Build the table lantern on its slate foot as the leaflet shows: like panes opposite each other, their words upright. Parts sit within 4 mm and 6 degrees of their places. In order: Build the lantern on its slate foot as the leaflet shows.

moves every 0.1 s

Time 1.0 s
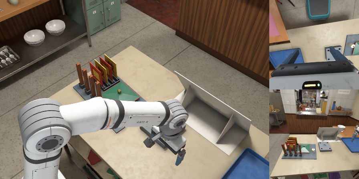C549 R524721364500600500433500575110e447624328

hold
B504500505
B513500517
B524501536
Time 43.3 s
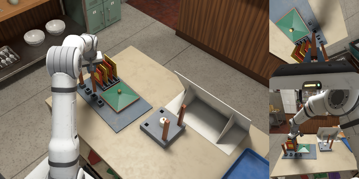C549 R442749491494598520403499475017e441645400

R520497484499520500500
R520497485499520501500
R520497484500520501500
R520496485500520500500
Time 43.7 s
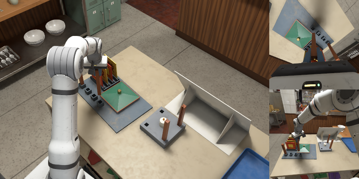C549 R450748485498598520400498503017e444641395

R520497484499520500500
R520497485499520500500
R520498484500520501500
R519497484500521501500
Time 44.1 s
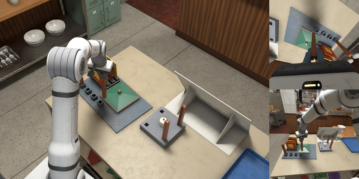C549 R458747479503598519405497531017e446638390

R520497485500521501500
R519498485499520500500
R520498485500520500500
R519498484500520500500
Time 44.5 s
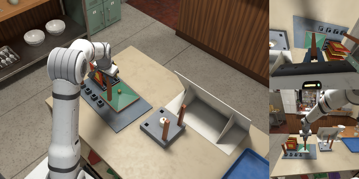C549 R466746473508598517418497557017e448636387

R519499485500520501500
R519499486499520501500
R519500486500520501500
R519500485500520500500
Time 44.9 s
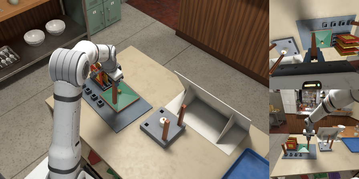C549 R474746467511598515437496577017e450635384

R519500485500520500500
R518501485500520500500
R519501486500520501500
R519501486500520501500
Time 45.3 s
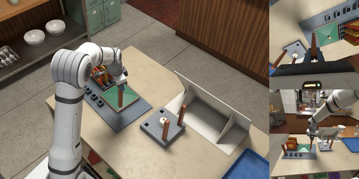C549 R481746461514598511461495592017e452634382

R519501486500520501500
R518502485500520500500
R518502485500520500500
R519502485500520500500
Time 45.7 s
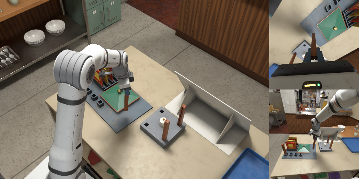C549 R489747455516599507488495599017e454633380

R519502486500520501500
R519502486501520501500
R519503486501520500500
R519503485501520500500
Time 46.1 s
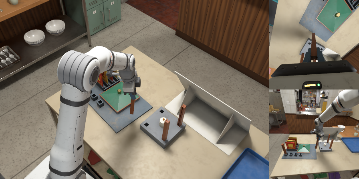C549 R497748449516599503516494598017e457633379

R519503485500520500500
R519502485500520501500
R518503486501520500500
R518503486501521500500
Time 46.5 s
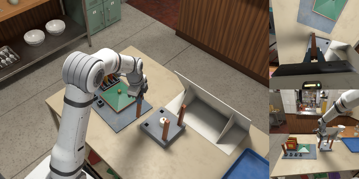C549 R503749444516599500540494591017e461634378

R518503485501520500500
R518503486500520501500
R517503486500518500500
R513502490500514500500
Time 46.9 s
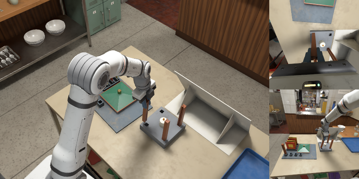C549 R511751438515599496564494577017e464635378

R509501493501509500500
R504500497501505500500
R502500499
hold
hold
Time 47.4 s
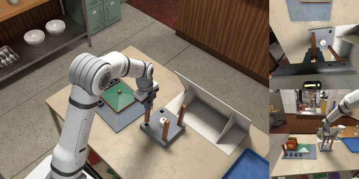C549 R513751437515599496570493571017e465635377

R500504500
R500509499
R500512499
R500511500
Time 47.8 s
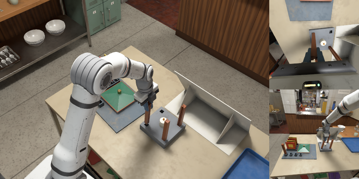C549 R513754437515599496570493571017e466636379

R499509500
R499507500
R500504499
R500501498
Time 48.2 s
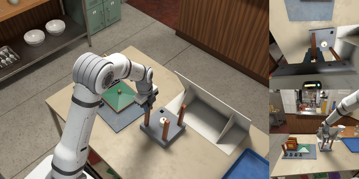C549 R513757437515599496570493571017e467637380

R500501498499500500500
R500502499497500500500
R500503502495500500500
R500505505494500500500
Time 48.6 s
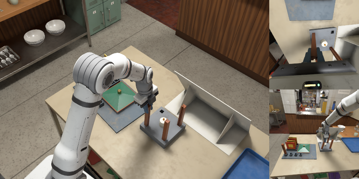C549 R513758436515599493570494571017e467637381

R500505507494500500500
R500506507495500500500
R500507506496500500500
R500509504497500500500
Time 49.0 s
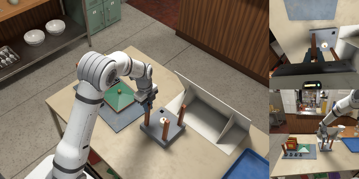C549 R513760439514598486570500571017e469641387

R500509502
R500509501
R500507500
R500505500
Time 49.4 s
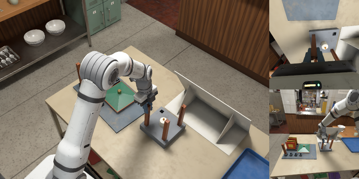C549 R513764440515598485570501571017e470643389

hold
R500501500
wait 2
R500501500500500500523
hold
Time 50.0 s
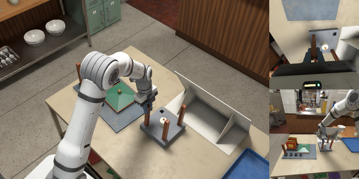C549 R513764440515598485570501571017e470643389

hold
hold
hold
hold
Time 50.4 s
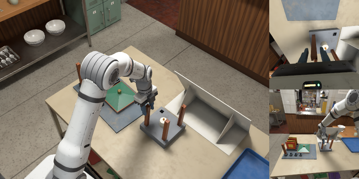C549 R513765440515598485570501571040e470643390

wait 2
R500492499
R500484499
R500475500
R499472501
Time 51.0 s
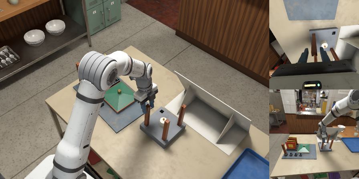C549 R513759440515598485570501571040e469641387

R494472504500497500500
R487475510500493500500
R476480519500488500500
R467484527500484500500
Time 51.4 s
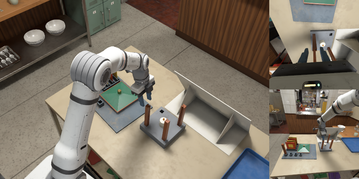C549 R508749444516598486564500577040e464638384

R461489531500481500500
R459492532500480500500
R459495532500480500500
R459496532500480500500
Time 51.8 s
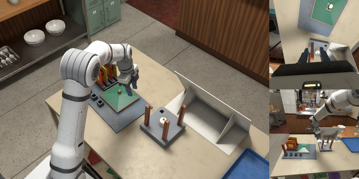C549 R494745455519598490544500590040e456637387

R458496533500480500500
R458496534500480500500
R457496534500480500500
R456496535500480501500
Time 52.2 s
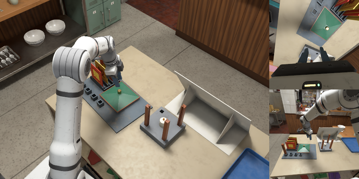C549 R475744470522598496514501599040e448640392

R455496535500480501500
R455497536500480500500
R455497536501480500500
R454498536501480500500
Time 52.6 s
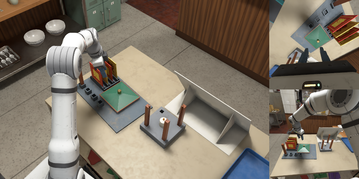C549 R459743483522598501489501599040e441644399

R455499536500480501500
R455502536500480501500
R456505536500480501500
R457509534501480500500
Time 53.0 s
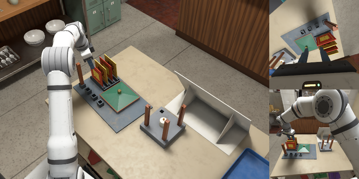C549 R439743499519598508459501591040e433652407

R458513533501480500500
R461515530500481500500
R471514523500486501500
R482510515500491501500
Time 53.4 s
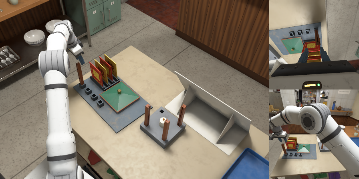C549 R423749511517598512437501578040e427663416

R492505507
R497502502501498500500
hold
hold
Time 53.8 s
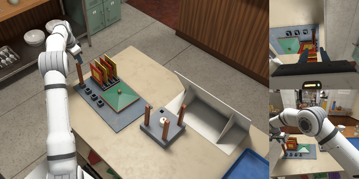C549 R421750513516598514434500575040e426665417

hold
hold
R500504500
R500510500
R500519500
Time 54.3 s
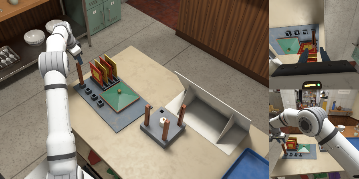C549 R421752513516598514434500575040e426665417

R500524500
R500525500
R500521500
R500516500
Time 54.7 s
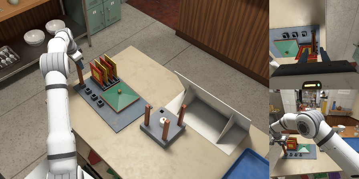C549 R421761513516598513434500575040e425669419

R500512500
R500507500
hold
hold
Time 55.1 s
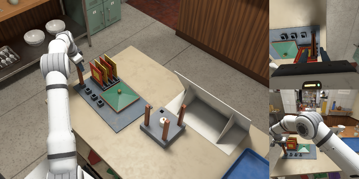C549 R421765513516598514434500575040e425670420

R500499499499501500460
hold
R500500500500500500500
hold
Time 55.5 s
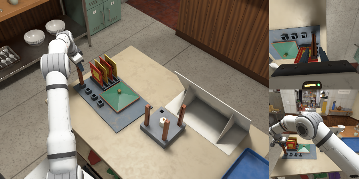C549 R421765513516598513435501576029e425670420

hold
hold
hold
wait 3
R500494500
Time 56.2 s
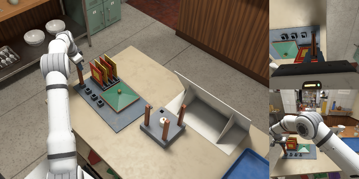C549 R421764513516598513434501575017e425670420

R500487500
R500476500
R500471499
R500473500
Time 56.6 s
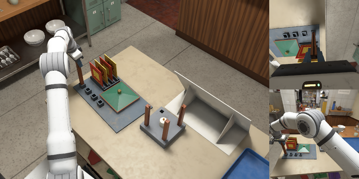C549 R421757513516598513434500575017e426667418

R500481500
R500491500
hold
hold
